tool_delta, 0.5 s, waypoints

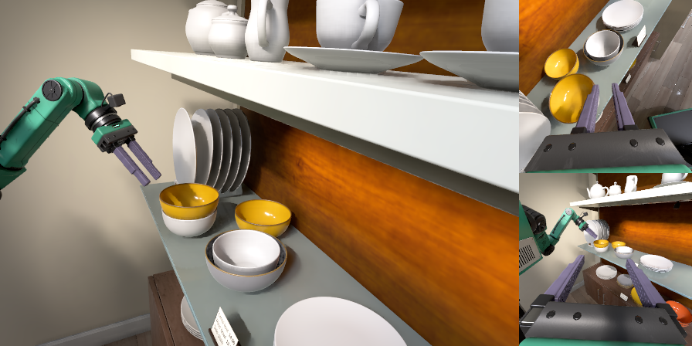R -318 178 93, 30 7 95, 95 10 -31, 80. L -222 267 660, 68 69 -24, -43 11 -90, 24. Camera 1351, 2 34 94, 100 -7 0

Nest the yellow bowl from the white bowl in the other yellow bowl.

R500500500 L471467541513476485500
